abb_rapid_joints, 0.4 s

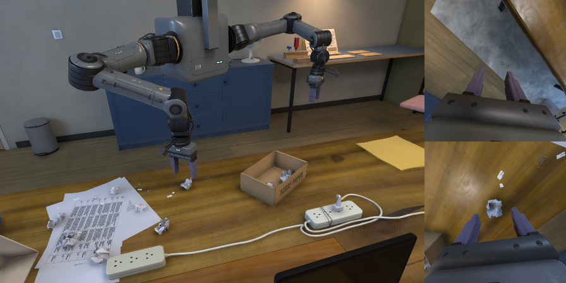R joints 92 75 -118 127 -68 -16 29, 310 -357 69, 0 0 -100, -94 -34 0, 69. L joints 122 73 -130 113 -78 5 -47, 399 433 178, 0 0 -100, 11 -99 0, 45. Torso joints 392. Base. Camera 1016 -847 624, -66 60 -45, 69 73 -4
T_ROB_R: MoveAbsJ [91.6,75.5,-118.3,127.5,-68.0,-15.6,28.7], vmax, fine, tool0;
T_ROB_R: g_MoveTo 69.0;
T_ROB_L: MoveAbsJ [122.0,73.5,-130.3,112.6,-77.9,4.5,-47.3], vmax, fine, tool0;
T_ROB_L: g_MoveTo 45.3;
Set_torso [392.1];
Set_base [0.0,0.0,0.0];

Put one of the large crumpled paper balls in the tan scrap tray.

T_ROB_R: MoveAbsJ [88.8,74.1,-119.0,125.4,-64.8,-17.2,27.4], vmax, fine, tool0;
T_ROB_R: g_MoveTo 87.0;
T_ROB_L: MoveAbsJ [122.0,73.5,-130.3,112.5,-78.0,4.5,-47.3], vmax, fine, tool0;
Set_base [0.1,0.0,0.0];
